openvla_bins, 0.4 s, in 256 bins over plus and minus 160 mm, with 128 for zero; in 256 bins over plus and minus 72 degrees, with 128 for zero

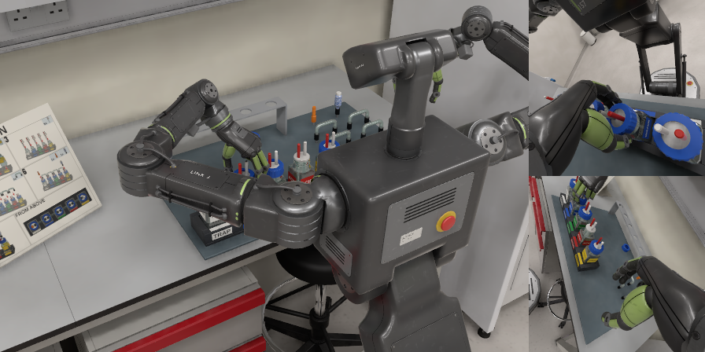R 377 -197 1507, 1 80 60, -96 -15 22, 60, tips 14 9 124, 23 84 126, 7 85 125, -10 41 66, -21 39 60. L -49 0 1486, 2 80 59, -94 -19 28, 51, tips 15 -13 125, 24 -80 125, 6 -79 125, -10 -42 56, -22 -42 51. Base. Camera 1038, -2 -80 -60

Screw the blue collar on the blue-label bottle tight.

128 128 128 128 128 128 159 128 128 128 128 128 128 128 128 128 128 128 128 128 128 128 128 128 128 128 128 128 163 128 131 128 128 125 128 128 125 128 128 129 133 127 128 130 128 128 128
